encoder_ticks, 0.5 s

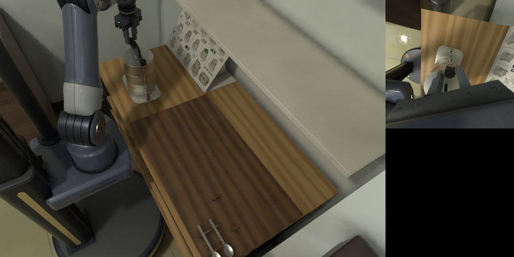R joints -51 36 70 1 74 115, 376 395 214, -1 1 -100, 90 44 -1, 33. Torso joints 453. Base. Camera 69 -564 907, 35 48 -80, 86 -51 7
1468,2460,2844,2056,2888,3356,33,453,0,0,2048

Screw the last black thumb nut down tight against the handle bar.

1465,2461,2843,2049,2891,2649,33,453,0,0,2048
